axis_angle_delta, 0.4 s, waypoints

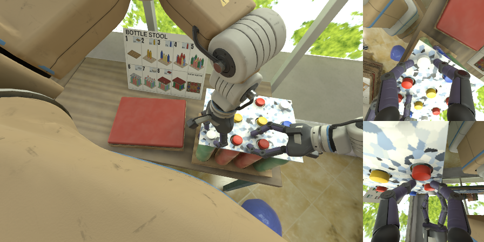R 335 -69 1037, -6 65 -76, -100 -10 0, 29, tips 0 -24 146, 0 22 147. L 283 51 1041, 0 0 -100, 57 82 0, 41, tips 0 29 146, 0 -28 147. Base. Head 31 61. Camera 70 32 1478, 41 25 -88, 52 -86 0

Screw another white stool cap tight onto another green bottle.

right position: -0.1 -0.1 -1.0; rotation: -0.97 0.00 -0.23 0.9; gripper: 3.9; thumb: 0.0 -0.3 0.2; index: 0.0 0.6 0.2
left position: 0.0 -0.1 0.0; rotation: 0.00 0.00 1.00 47.2; gripper: 4.1; thumb: 0.0 0.0 0.0; index: 0.0 -0.1 0.0
base: 0.0 0.0 0.0
